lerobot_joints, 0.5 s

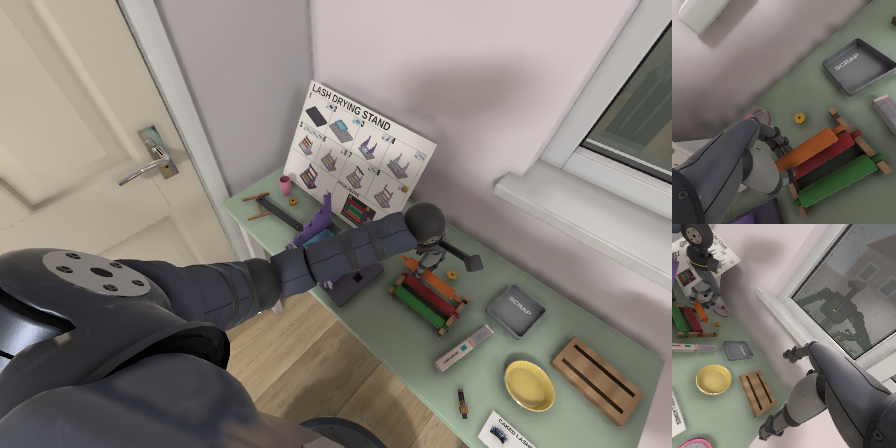R joints -51 53 36 138 58 -37 2, 378 -329 228, 32 12 -94, 88 32 34, 96, tips 15 -12 123, 24 105 125, 7 107 126, -10 40 65, -21 39 60. L joints 30 14 -42 90 18 -82 28, 535 69 67, -22 5 -97, -95 21 22, 19, tips 15 -30 124, 24 -64 125, 6 -64 125, -10 -41 57, -22 -41 52. Torso joints 798. Base. Head 33 51. Camera 114 40 703, 52 34 -78, 54 -84 0
{"right_j1.pos": -51.0, "right_j2.pos": 52.9, "right_j3.pos": 36.1, "right_j4.pos": 138.4, "right_j5.pos": 58.2, "right_j6.pos": -36.6, "right_j7.pos": 2.0, "right_grip.pos": 100, "right_thumb_x.pos": 15.3, "right_thumb_y.pos": -12.1, "right_thumb_z.pos": 123.0, "right_index_x.pos": 24.1, "right_index_y.pos": 105.0, "right_index_z.pos": 124.6, "right_middle_x.pos": 6.6, "right_middle_y.pos": 106.5, "right_middle_z.pos": 125.6, "right_ring_x.pos": -9.6, "right_ring_y.pos": 40.1, "right_ring_z.pos": 65.5, "right_little_x.pos": -21.5, "right_little_y.pos": 39.0, "right_little_z.pos": 59.6, "left_j1.pos": 30.0, "left_j2.pos": 13.9, "left_j3.pos": -41.6, "left_j4.pos": 89.8, "left_j5.pos": 18.4, "left_j6.pos": -82.2, "left_j7.pos": 28.2, "left_grip.pos": 20, "left_thumb_x.pos": 14.9, "left_thumb_y.pos": -29.9, "left_thumb_z.pos": 123.8, "left_index_x.pos": 23.9, "left_index_y.pos": -64.0, "left_index_z.pos": 124.9, "left_middle_x.pos": 6.3, "left_middle_y.pos": -63.8, "left_middle_z.pos": 124.9, "left_ring_x.pos": -10.3, "left_ring_y.pos": -41.5, "left_ring_z.pos": 56.8, "left_little_x.pos": -21.7, "left_little_y.pos": -41.2, "left_little_z.pos": 51.6, "t1.pos": 797.9, "forward.pos": 0.0, "left.pos": 0.0, "turn_left.pos": 0.0, "pan.pos": 33.0, "tilt.pos": 51.5}

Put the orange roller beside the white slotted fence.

{"right_j1.pos": -51.0, "right_j2.pos": 52.9, "right_j3.pos": 36.2, "right_j4.pos": 138.5, "right_j5.pos": 58.2, "right_j6.pos": -36.7, "right_j7.pos": 2.1, "right_grip.pos": 100, "right_thumb_x.pos": 15.4, "right_thumb_y.pos": -12.1, "right_thumb_z.pos": 123.0, "right_index_x.pos": 24.1, "right_index_y.pos": 105.9, "right_index_z.pos": 124.2, "right_middle_x.pos": 6.6, "right_middle_y.pos": 106.7, "right_middle_z.pos": 125.6, "right_ring_x.pos": -9.6, "right_ring_y.pos": 40.2, "right_ring_z.pos": 65.4, "right_little_x.pos": -20.9, "right_little_y.pos": 39.0, "right_little_z.pos": 59.2, "left_j1.pos": 19.3, "left_j2.pos": 30.4, "left_j3.pos": -35.0, "left_j4.pos": 116.7, "left_j5.pos": 25.3, "left_j6.pos": -89.8, "left_j7.pos": 29.9, "left_grip.pos": 4, "left_thumb_x.pos": 16.0, "left_thumb_y.pos": -42.9, "left_thumb_z.pos": 120.0, "left_index_x.pos": 22.3, "left_index_y.pos": -58.9, "left_index_z.pos": 124.0, "left_middle_x.pos": 5.5, "left_middle_y.pos": -57.5, "left_middle_z.pos": 122.9, "left_ring_x.pos": -10.6, "left_ring_y.pos": -41.8, "left_ring_z.pos": 56.5, "left_little_x.pos": -21.7, "left_little_y.pos": -42.2, "left_little_z.pos": 50.6, "t1.pos": 797.5, "forward.pos": 0.0, "left.pos": 0.0, "turn_left.pos": 0.0, "pan.pos": 32.8, "tilt.pos": 51.5}
